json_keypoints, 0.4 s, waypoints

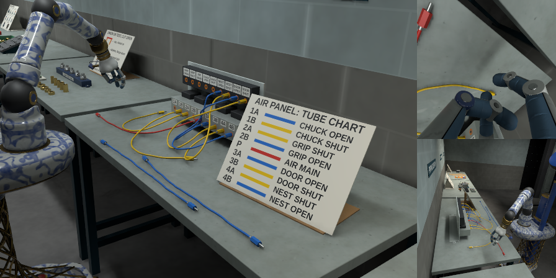R 560 336 134, 38 3 -93, 92 9 38, 28, tips 0 28 102, 17 9 146, -17 9 146. Base. Camera -236 -1453 609, 56 75 -36, 81 -59 2
{"arm": {"points": [514.6, 331.4, 244.8, 537.6, 333.4, 124.5, 582.3, 337.7, 142.9], "thumb": [0.0, 28.5, 102.3], "index": [16.8, 9.1, 146.0], "middle": [-16.7, 9.4, 146.2]}, "base": [0.0, 0.0, 0.000]}

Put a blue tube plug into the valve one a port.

{"arm": {"points": [483.5, 175.1, 230.1, 499.5, 188.8, 109.5, 541.6, 206.6, 127.0], "thumb": [0.0, 28.5, 102.2], "index": [16.7, 9.0, 146.1], "middle": [-17.0, 8.9, 146.1]}, "base": [0.0, -0.4, 0.000]}
